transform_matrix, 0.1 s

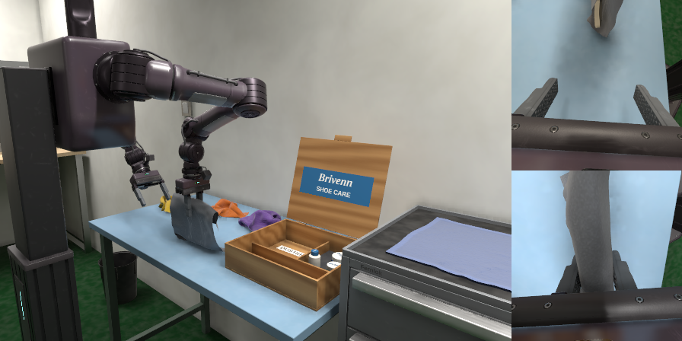R 348 -59 124, 0 0 -100, -100 0 0, 34. L 354 199 112, 0 -67 -74, -100 0 0, 99. Base. Camera -363 -1035 523, 71 68 -21, 69 -72 0
right matrix: -0.003 -1.000 0.002 0.348 -1.000 0.003 -0.002 -0.059 0.002 -0.002 -1.000 0.124; gripper: 0.034
left matrix: 0.002 -1.000 0.003 0.354 -0.741 -0.003 -0.671 0.199 0.671 -0.001 -0.741 0.112; gripper: 0.099
base: 0.000 0.000 0.000

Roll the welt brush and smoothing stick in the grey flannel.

right matrix: 0.006 -1.000 0.029 0.347 -1.000 -0.006 -0.001 -0.059 0.002 -0.029 -1.000 0.141; gripper: 0.024
left matrix: 0.002 -1.000 0.003 0.354 -0.742 -0.004 -0.671 0.199 0.671 -0.001 -0.742 0.112
